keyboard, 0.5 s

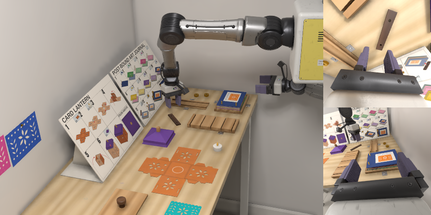R 404 986 2005, -93 6 36, 36 0 93, 94. L -9 1047 1974, 1 100 -5, -90 -1 -44, 40. Base. Camera 1937, -3 47 88, 100 6 0

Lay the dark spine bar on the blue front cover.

L> a10 f13 s6 i3 e4 j1
